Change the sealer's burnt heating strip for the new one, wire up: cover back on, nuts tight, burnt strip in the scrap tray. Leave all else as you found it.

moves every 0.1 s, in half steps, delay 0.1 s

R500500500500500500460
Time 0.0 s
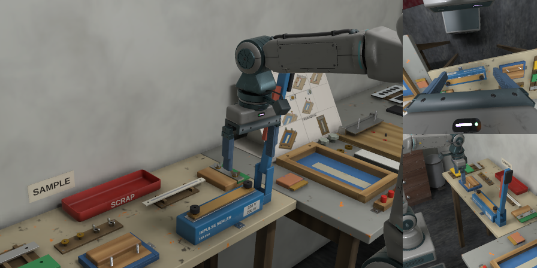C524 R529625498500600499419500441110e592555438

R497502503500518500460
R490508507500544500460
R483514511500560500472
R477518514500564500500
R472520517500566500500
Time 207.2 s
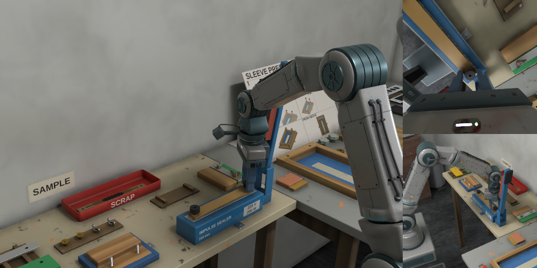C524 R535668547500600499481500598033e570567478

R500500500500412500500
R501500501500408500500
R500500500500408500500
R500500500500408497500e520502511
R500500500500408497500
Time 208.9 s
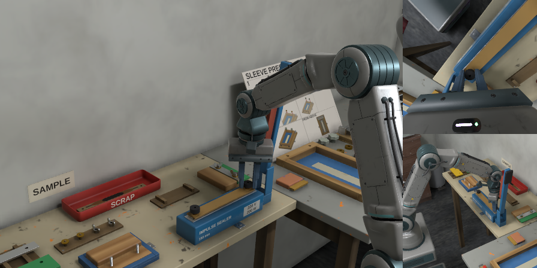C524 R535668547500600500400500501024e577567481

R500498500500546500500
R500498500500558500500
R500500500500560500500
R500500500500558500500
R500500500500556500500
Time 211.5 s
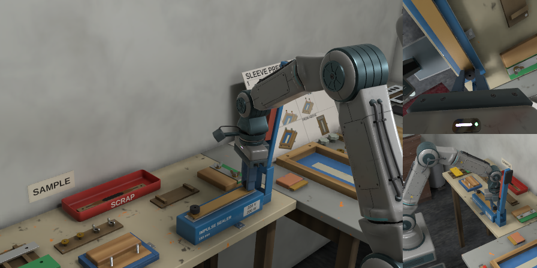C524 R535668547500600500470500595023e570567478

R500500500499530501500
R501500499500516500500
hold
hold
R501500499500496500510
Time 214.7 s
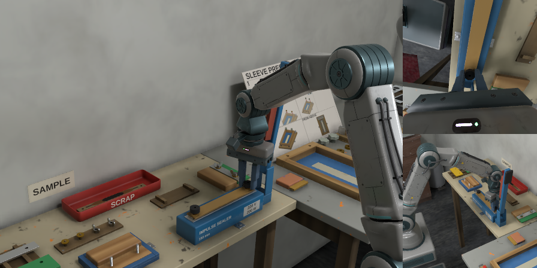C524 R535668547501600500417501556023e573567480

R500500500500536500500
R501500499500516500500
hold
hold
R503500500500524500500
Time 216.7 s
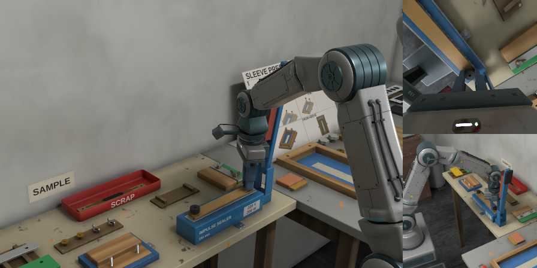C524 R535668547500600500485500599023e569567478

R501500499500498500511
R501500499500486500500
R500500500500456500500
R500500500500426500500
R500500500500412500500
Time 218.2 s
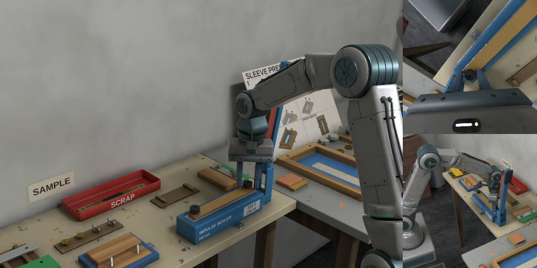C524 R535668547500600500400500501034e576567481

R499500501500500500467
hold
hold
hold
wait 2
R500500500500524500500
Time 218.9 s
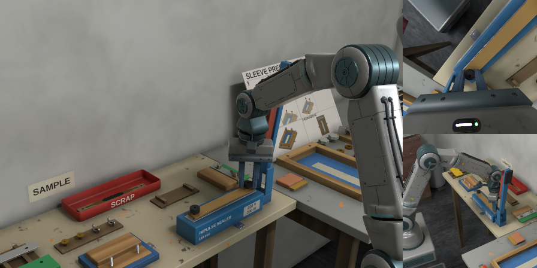C524 R535668547500600500400500501023e576567481

R500500500500548500500
R500500500500558500500
R500500500500558500500
R500500500500558500500
R500500500500558500500
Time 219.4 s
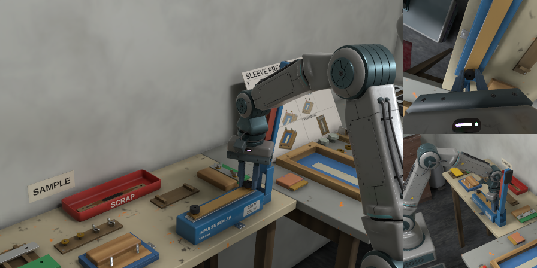C524 R535668547501600500407501538024e574567480

R500500500501556501500
R500500500501554501500
R500500500499536501500
R500500500499516501500
R500500500500506500500
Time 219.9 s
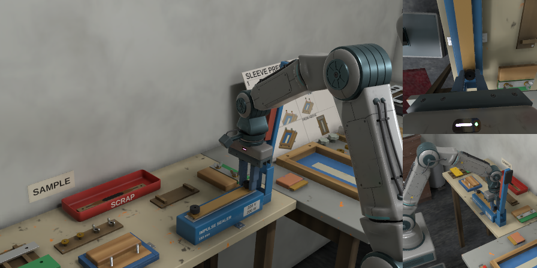C524 R535668547500600500433500574024e572567479

hold
hold
R500500500500524500500
R500500500500542500500
R500500500500532500500
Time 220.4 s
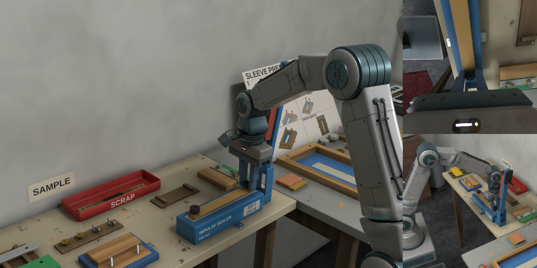C524 R535668547500600500439500579024e572567479

R500500500500514500500
hold
hold
R500500500500522500500
R500500500500542500500
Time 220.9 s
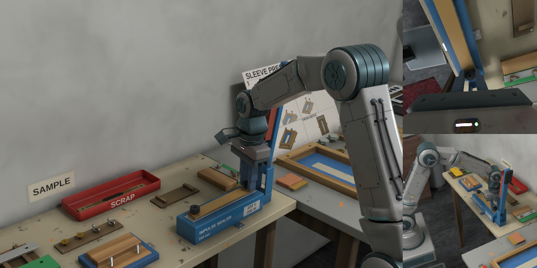C524 R535668547500600500450501587024e571567479

R500500500500532500500
hold
hold
R500500500501522501500
R500500500501542501500
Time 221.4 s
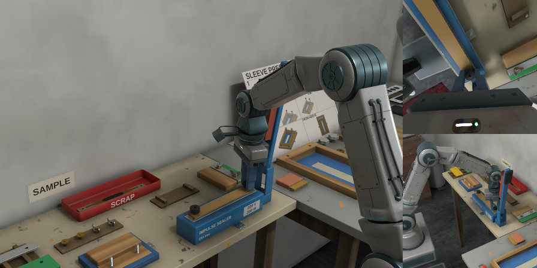C524 R535668547500600499469501595023e570567478

R500500500500530500500
R500500500500514500500
hold
hold
R501500499500504500514
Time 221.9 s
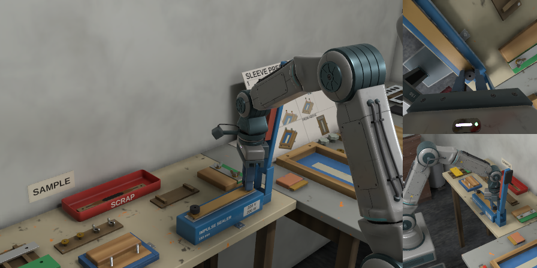C524 R535668547500600500487500599022e569567478

hold
hold
hold
hold
hold
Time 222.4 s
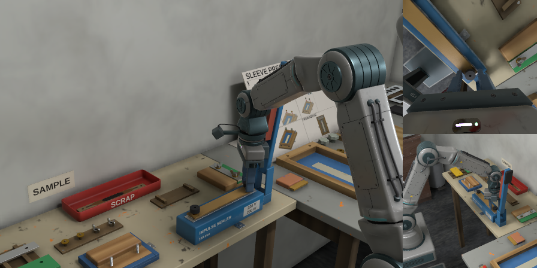C524 R535668547500600500488500599036e569567477

R500480500
R499458499
R493438493
R483428483
R465426465
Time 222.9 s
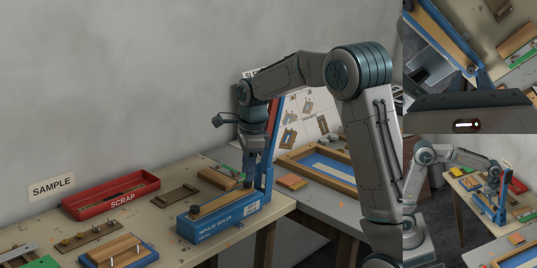C524 R534658546500600500489500599036e570565474

R449428452
R443434446
R446438449
R457452461
R470466473
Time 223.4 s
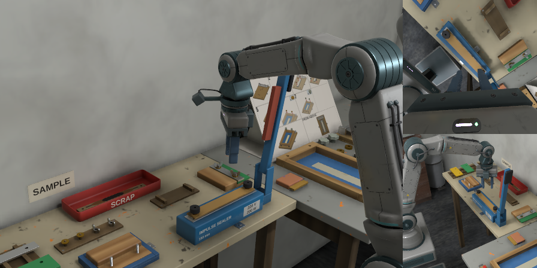C524 R521640534500600500488500599036e572561465

R486484486
R496494496
hold
hold
R500500500
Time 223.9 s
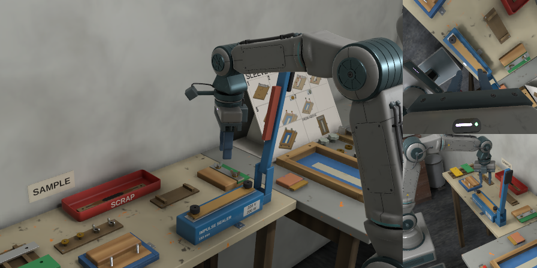C524 R518637531500600500488500599036e572561463

hold
hold
hold
hold
hold
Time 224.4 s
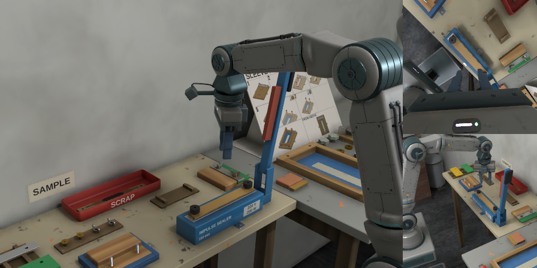C524 R518637531500600500488500599036e572561463

done
